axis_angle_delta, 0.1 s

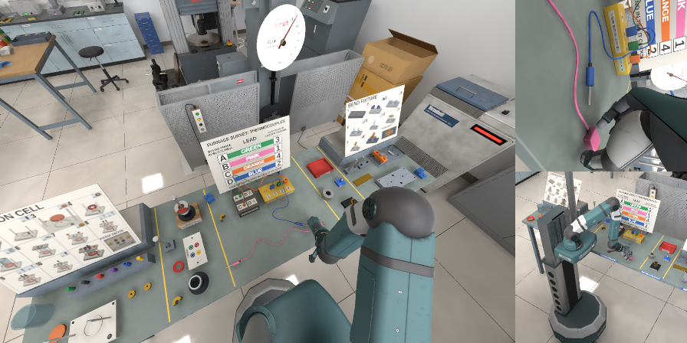R 347 349 18, 57 -1 -82, 1 100 0, 25, tips 15 19 124, 15 74 125, 6 44 74. Base. Head 65 55. Camera -29 239 848, 24 52 -82, 91 -42 0

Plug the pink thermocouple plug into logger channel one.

position: -0.1 0.1 -0.5; rotation: 0.62 0.47 0.63 0.2; gripper: 2.5; thumb: 0.0 0.0 0.0; index: 0.0 -0.1 0.0; middle: 0.0 0.0 -0.1
base: 0.0 0.0 0.0
